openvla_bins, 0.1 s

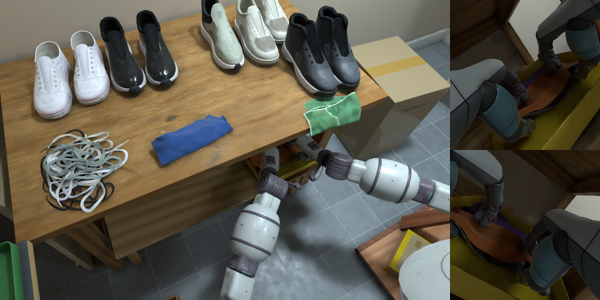R 299 2 1331, -22 18 96, -42 -90 7, 37, tips 21 31 151, 30 89 155, 6 89 154. L 182 47 1297, -1 15 99, 0 99 -15, 38, tips 21 -29 152, 30 -88 154, 6 -88 154. Base. Camera 1495, 1 -56 -83

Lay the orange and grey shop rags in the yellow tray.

128 128 128 127 129 128 106 128 128 128 128 128 128 128 128 128 127 129 128 128 128 128 103 128 128 128 128 128 128 128 128 128 128 128 128
